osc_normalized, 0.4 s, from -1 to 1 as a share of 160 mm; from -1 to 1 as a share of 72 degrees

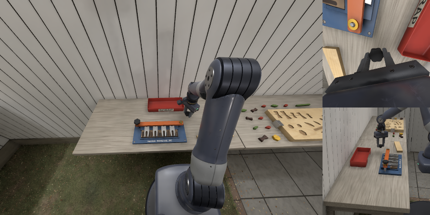R 488 -56 72, -1 0 -100, 86 51 0, 38. Base. Camera 20 150 673, 66 -2 -75, -4 -100 0

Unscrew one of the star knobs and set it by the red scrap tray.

[0.309, -0.273, -0.216, -0.002, -0.002, -0.482, 1.00, 0.000, 0.000, 0.000]
